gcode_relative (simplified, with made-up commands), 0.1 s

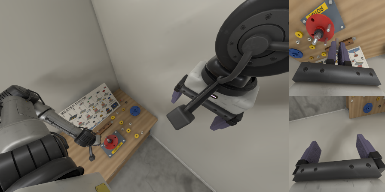R 379 27 743, 0 0 -100, 0 100 0, 94. L 73 368 203, 0 0 -100, -78 62 0, 9. Base. Camera 213 47 961, 41 37 -83, 67 -74 0

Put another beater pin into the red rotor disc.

T2 G91 G1 X13.0 Y-16.4 Z-2.7 A-0.1 B-0.2 C4.2 S6.8
